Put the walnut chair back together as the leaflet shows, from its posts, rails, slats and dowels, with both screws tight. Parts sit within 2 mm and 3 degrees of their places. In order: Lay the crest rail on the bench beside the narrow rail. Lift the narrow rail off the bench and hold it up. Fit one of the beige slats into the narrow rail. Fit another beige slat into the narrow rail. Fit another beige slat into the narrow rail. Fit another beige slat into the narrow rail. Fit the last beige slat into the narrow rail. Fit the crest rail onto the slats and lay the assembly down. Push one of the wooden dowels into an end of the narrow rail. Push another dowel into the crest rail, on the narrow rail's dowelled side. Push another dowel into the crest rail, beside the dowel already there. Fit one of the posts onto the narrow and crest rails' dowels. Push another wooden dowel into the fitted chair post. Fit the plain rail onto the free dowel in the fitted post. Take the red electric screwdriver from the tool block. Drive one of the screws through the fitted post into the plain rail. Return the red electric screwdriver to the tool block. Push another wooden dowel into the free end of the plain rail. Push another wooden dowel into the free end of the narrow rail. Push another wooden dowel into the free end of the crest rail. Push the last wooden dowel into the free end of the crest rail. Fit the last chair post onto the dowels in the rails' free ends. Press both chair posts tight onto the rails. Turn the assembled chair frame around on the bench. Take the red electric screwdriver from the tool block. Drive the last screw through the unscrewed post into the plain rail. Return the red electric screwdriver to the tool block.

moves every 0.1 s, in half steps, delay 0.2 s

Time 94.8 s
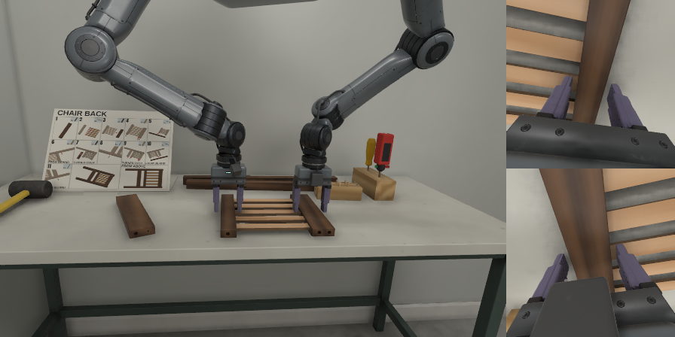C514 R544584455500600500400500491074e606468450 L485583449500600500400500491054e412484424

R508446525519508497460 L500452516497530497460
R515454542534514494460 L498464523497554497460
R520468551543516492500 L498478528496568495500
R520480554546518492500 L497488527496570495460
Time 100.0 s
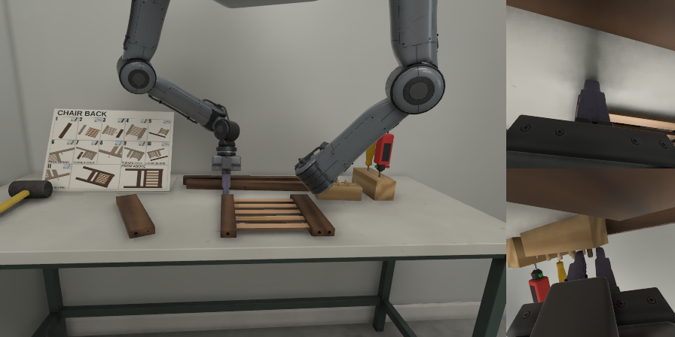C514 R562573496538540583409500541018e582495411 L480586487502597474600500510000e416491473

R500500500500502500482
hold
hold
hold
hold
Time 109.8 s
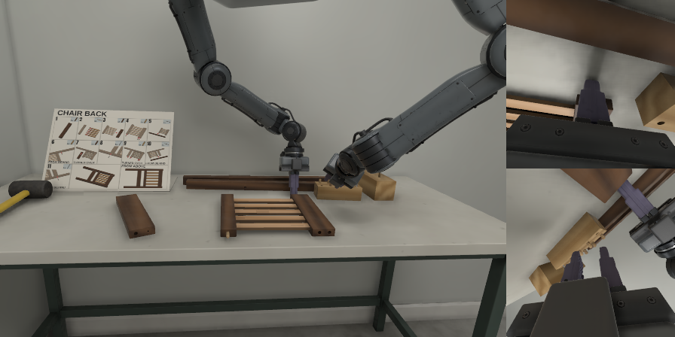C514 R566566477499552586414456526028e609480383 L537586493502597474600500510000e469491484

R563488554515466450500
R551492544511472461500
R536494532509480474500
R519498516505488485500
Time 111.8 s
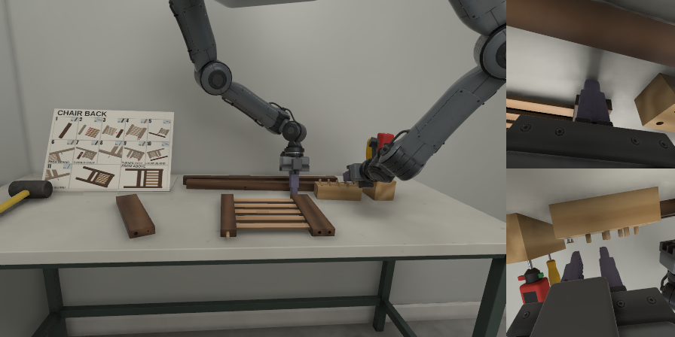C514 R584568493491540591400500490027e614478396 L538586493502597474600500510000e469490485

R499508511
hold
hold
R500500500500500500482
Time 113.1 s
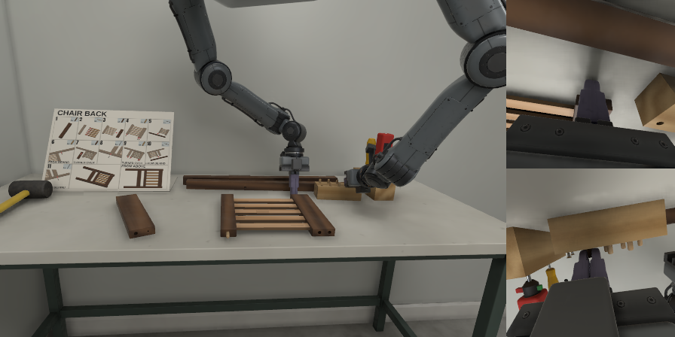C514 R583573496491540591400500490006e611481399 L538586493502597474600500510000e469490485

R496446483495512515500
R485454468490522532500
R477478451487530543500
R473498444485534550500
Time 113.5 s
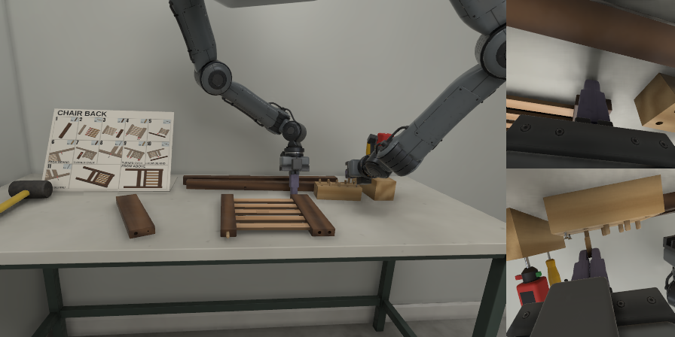C514 R583564494493542591400495494006e616476395 L538586493502597474600500510000e469490485

R473508441483538554500
R473512441482538555500
R473512441483538554500
R472510440482538553500
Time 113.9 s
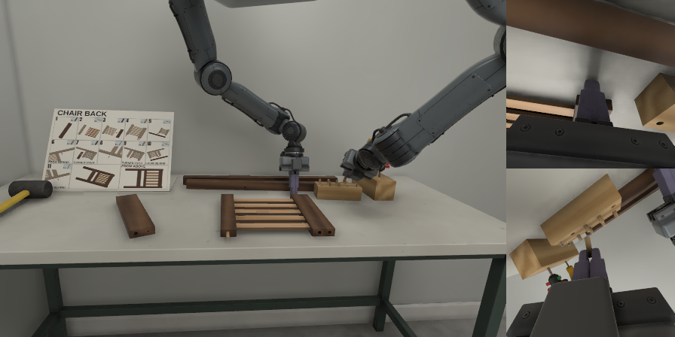C514 R577562483498550586411460521006e617474386 L538586493502597474600500510000e469490485

R471510438482538553500e499490472
R472510440483538554500
R470510441483538554500
R469510440480538554500
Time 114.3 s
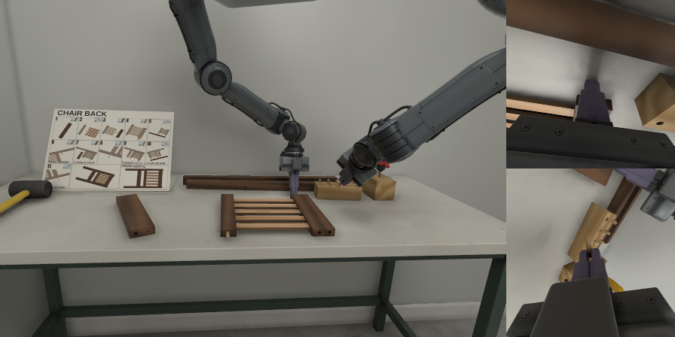C514 R571564469499561579444435551006e615473378 L538586493502597474600500510000e469490485

R469510440483542551500
R472508440484548546500
R472508440483552541500
R473510438484554540500
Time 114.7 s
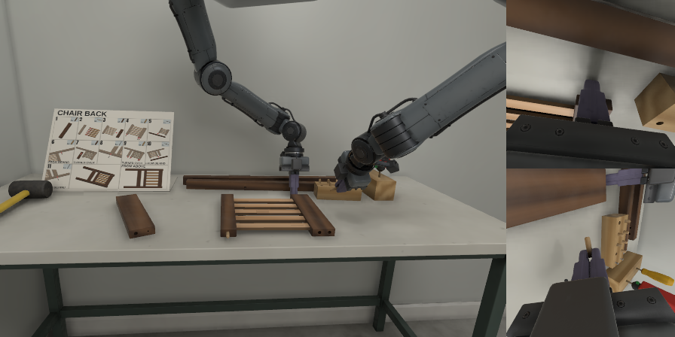C514 R565567456495570571491429570006e615470372 L538586493502597474600500510000e469490485

R475510440484556537500
R472510440483556536500
R472508440483556536500
R471508438484556537500e481498474
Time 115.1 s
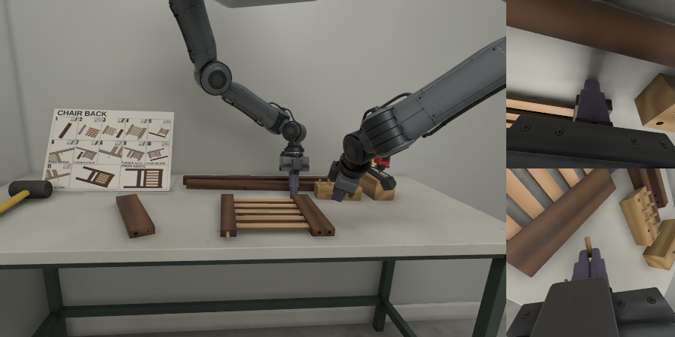C514 R559569442500578563541443571006e609470364 L538586493502597474600500510000e469490485

R472508440484556537500
R472510440483554536500
R471510438483554536500
R472508440485552534500
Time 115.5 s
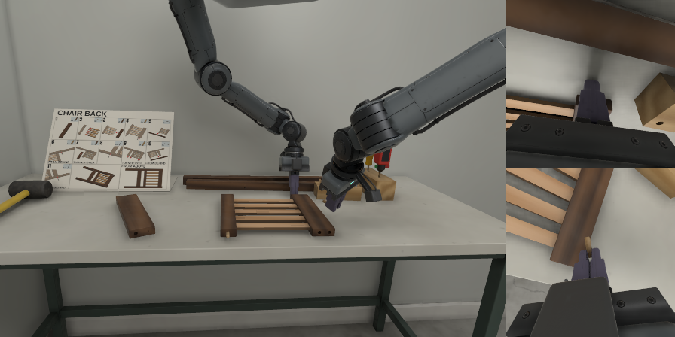C514 R552570429502585552581468549006e605470358 L538586493502597474600500510000e469491485

R475506453488542529500
R483504467491532521500
R491502484495518512500
hold
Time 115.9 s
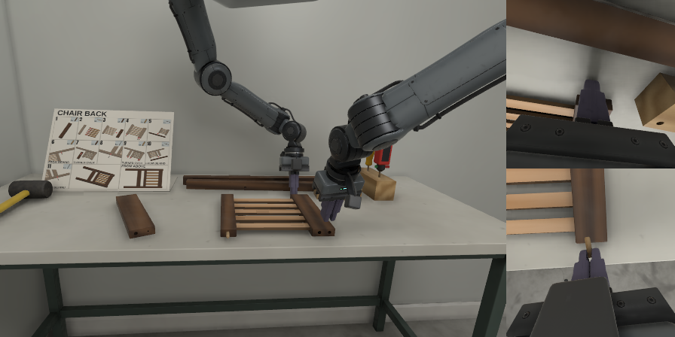C514 R546572417498591542598495517006e602468353 L538586493502597474600500510000e469490485

hold
R500500500
R500502500
R502518499 L502500496
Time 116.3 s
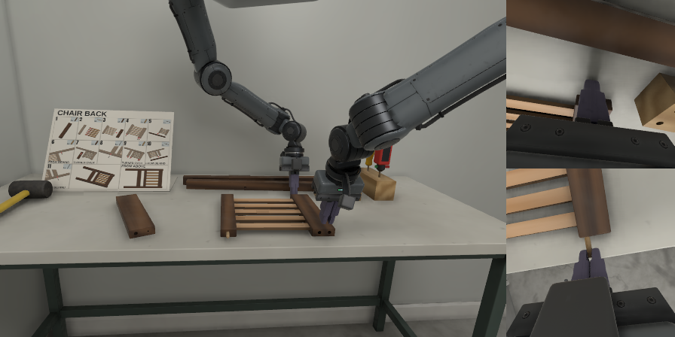C514 R545572415496591540600500509006e602467352 L538586493502597474600500510000e469490485

R499534498502500499500 L503500492
R499544498 L503500492500502500500
R497546497 L503500492
R500542497500502500500 L503500495
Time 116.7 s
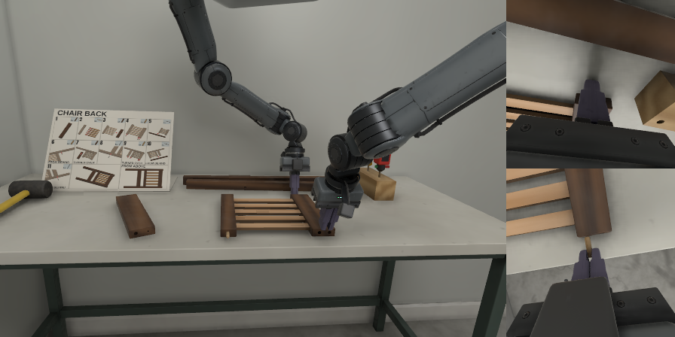C514 R545578414496591541600500509006e600468352 L538586492502597474600500509000e469491484

R502534499
R500520503
R499508508
R499502511
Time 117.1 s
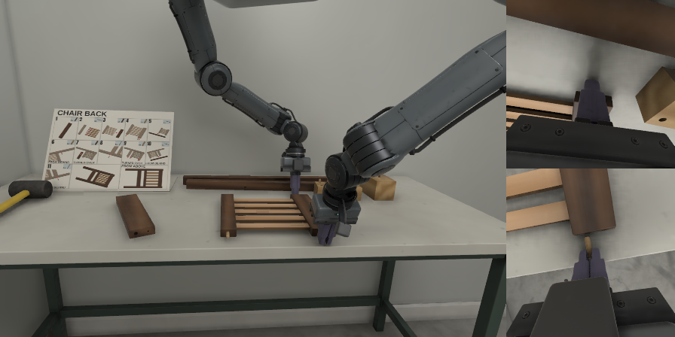C514 R545586414497591541600500508006e596473354 L538586491502597474600500509000e469491484

R500502513
R500502513 L499500498
R499502511 L500500494
R498502513503500500500 L500500494
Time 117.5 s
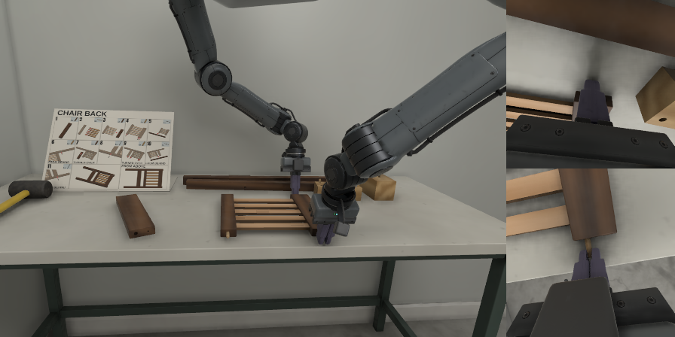C514 R545586416497591541600500508006e595474355 L538586491502597474600500509000e469491484

R499502514 L499498493
R499502514 L499500493
hold
hold
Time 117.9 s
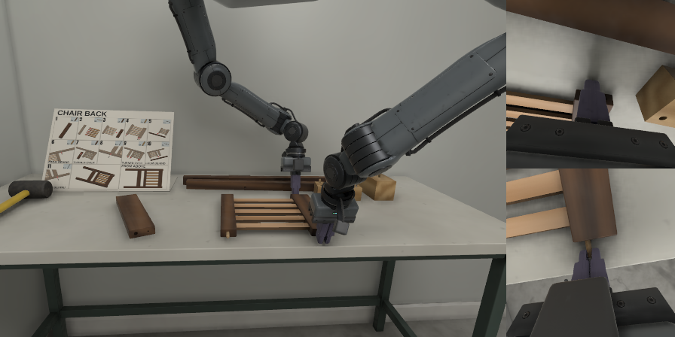C514 R545586417497592540600500509006e595474355 L538586491502597475600500509000e469491483

hold
R499502520 L501500489
R498502528e500510513 L500498484
L500500484
R498502523
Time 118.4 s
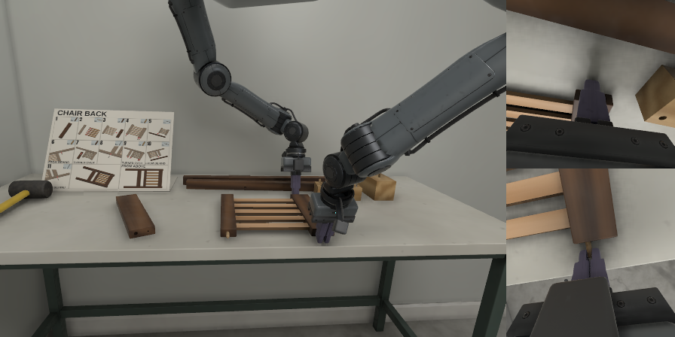C514 R545586417497592540600500509006e595474355 L539586491502597475600500509000e469491483

hold
hold
R500500516 L499502493
R499500511 L500504500
R500500506 L503502510
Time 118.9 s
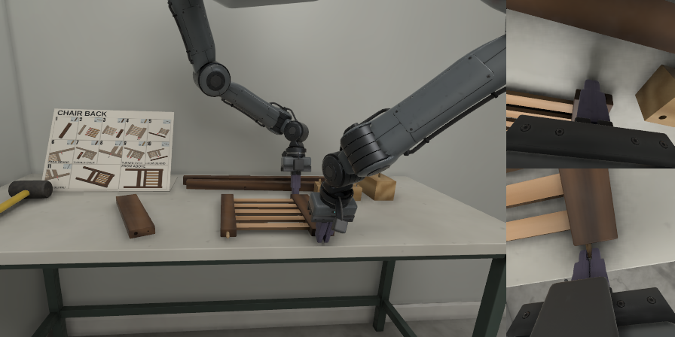C514 R545586418497592540600500509006e596475356 L539586491502597476600500509000e468491483

R500500497503500500514 L510500518
L526500518
L538500507
L527500501
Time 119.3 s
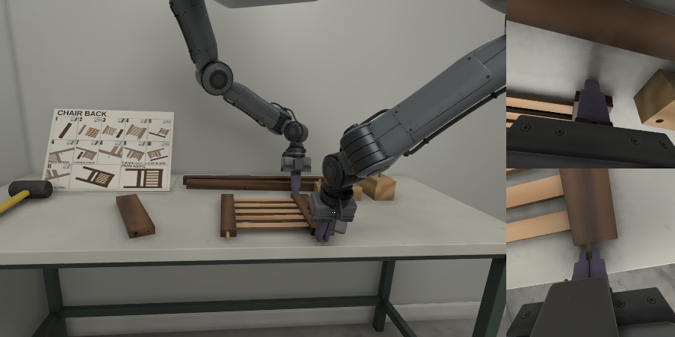C514 R545586419497591541600500508006e596475356 L539586493502597474600500509000e471490485

R500500497
hold
R496496498
R503474497502498499500
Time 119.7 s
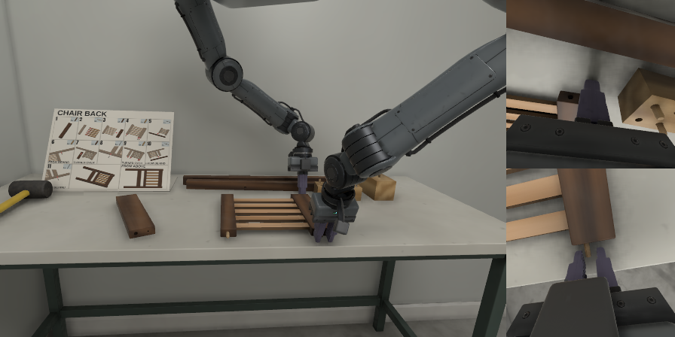C514 R545586418497591542600500509020e596474356 L545586494502597474600500509000e477487486

R508454501503492495500
R520456530506474482500
R532468565511458470500
R537476587515448466500
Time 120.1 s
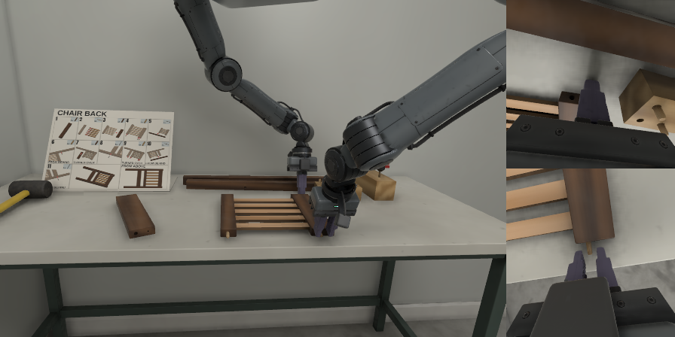C514 R545581418497590543599498511020e598472355 L544586494502597474600500509000e477487486

R537480587517446464500
R538480584516446463500
R536480585516446463500
R536480588514446464500e532502546
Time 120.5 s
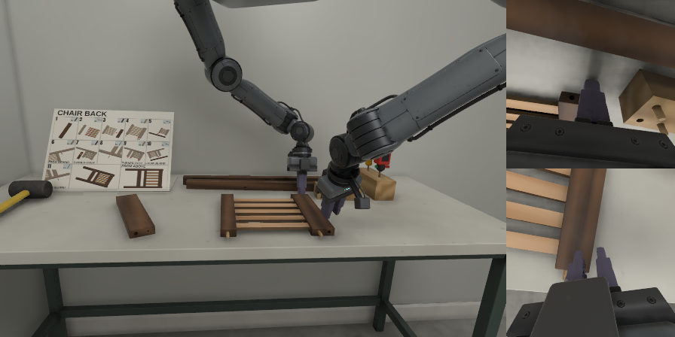C514 R553575434502586551585472544020e603473361 L545586494502597474600500509000e477487486

R536480585514448464500e535500547
R536478585517448464500
R534480582517446464500
R532482578514448461500
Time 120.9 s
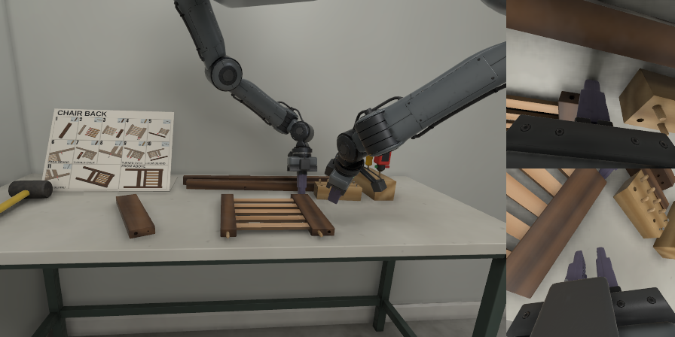C514 R561570453502579561550446568020e610474370 L545586494502597474600500509000e477487486

R527482572513450460508
R521486558515452456500 L500500500
R519492547515456453500
R516494537516460452500
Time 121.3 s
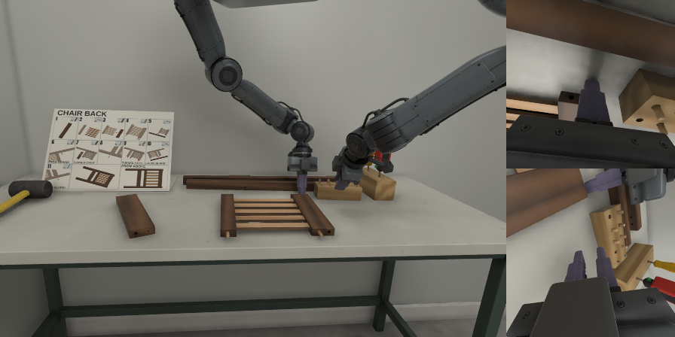C514 R568566470498572570502430572020e616473379 L545586494502597474600500509000e477487486

R513494534517460449500
R513494531517460449500
R511496528517462449500
R509496526518464447500
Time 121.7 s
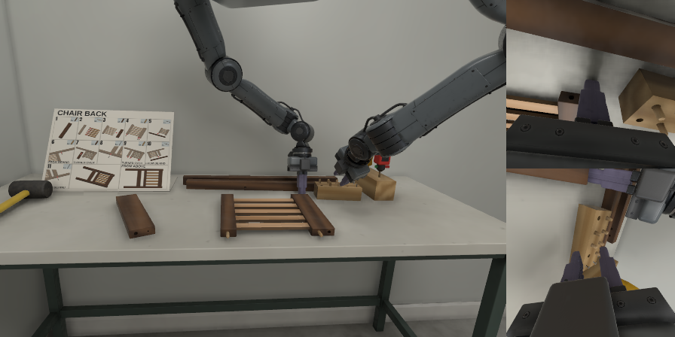C514 R572564479499563577454431556028e616474384 L545586494502597474600500509000e477487486

R507496526518464447500
R508496525517464449500
R510496523515464447500
R508496525515464447500e505500530
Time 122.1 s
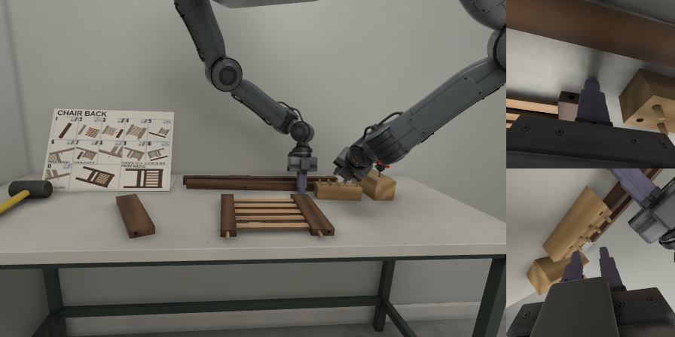C514 R574564485499553585418452530028e615476389 L544586494502597474600500509000e477487486

R505496525516464452500
R506498519514470461500
R505500512509480471500
R500500506505490485500
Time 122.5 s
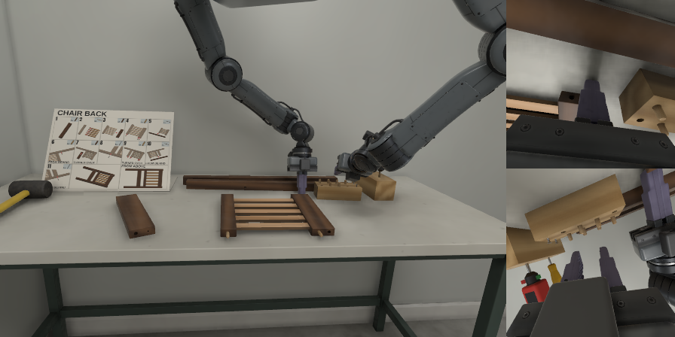C514 R575563491494544590401486500028e616476394 L544586494502597474600500509000e477487486

hold
R500500500500500500500
hold
R500502500500500500490
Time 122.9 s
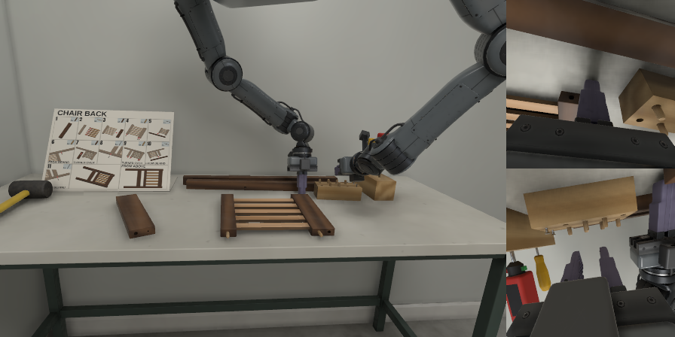C514 R576563492491540591400500490028e616477396 L545586494502597474600500509000e477487486

R500516503
R500532503
R500540506
R498538510
R499528514
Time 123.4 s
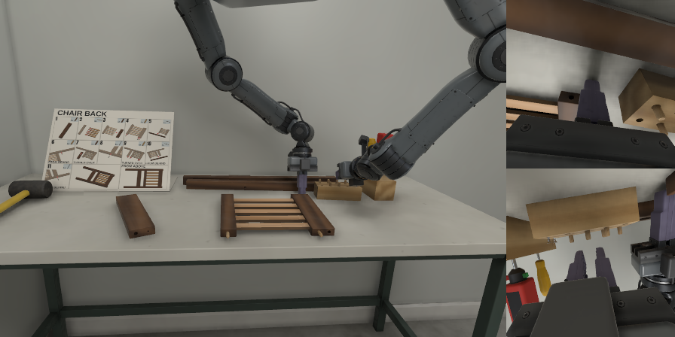C514 R576567493491540591400500490018e614479397 L545586494502597474600500509000e477487486

R499516514
R499508508
hold
hold
